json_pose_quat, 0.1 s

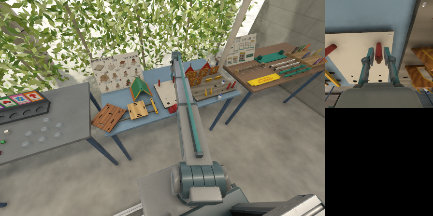R 897 -294 54, 0 0 -100, 1 -100 0, 26. Base. Camera 26 144 832, 58 -21 -79, -34 -94 0
{"arm": {"position": [0.897, -0.294, 0.054], "rotation": [0.001, -1.000, -0.006, 0.000], "gripper": 0.026}, "base": [0.000, 0.000, 0.000]}

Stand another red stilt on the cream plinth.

{"arm": {"position": [0.897, -0.293, 0.054], "gripper": 0.032}}
